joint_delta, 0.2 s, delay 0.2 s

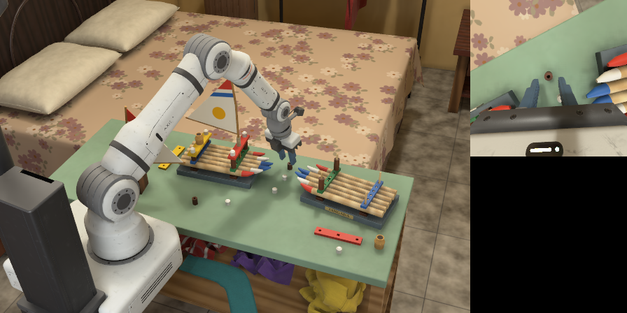R joints 14 54 89 -1 23 1, 695 -161 50, 24 -6 -97, -26 -97 0, 34. Torso joints 568. Camera -648 -779 1154, 69 42 -59, 48 -87 -6

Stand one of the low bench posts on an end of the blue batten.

R501537474510491496500
